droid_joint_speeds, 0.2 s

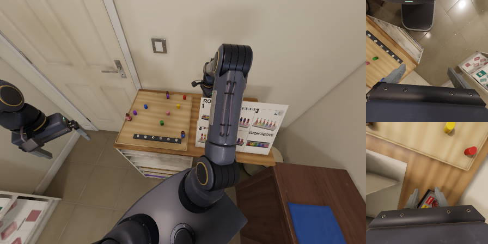R joints 21 35 -22 81 -3 53 71, 445 -512 114, 0 0 -100, 95 -31 0, 40. L joints -16 13 4 95 -20 80 25, 413 166 324, 0 0 -100, 0 100 0, 110. Torso joints 586. Base. Head -35 55. Camera 32 -43 739, 47 -33 -82, -58 -82 0

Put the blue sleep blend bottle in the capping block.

[-0.52, 0.11, -0.03, 0.09, -0.07, -0.04, 0.54, 0.64, 0.00, 0.00, 0.00, 0.00, 0.00, 0.00, 0.00, 0.00, 0.000, 0.000, 0.000, 0.00, 0.00, 0.00]
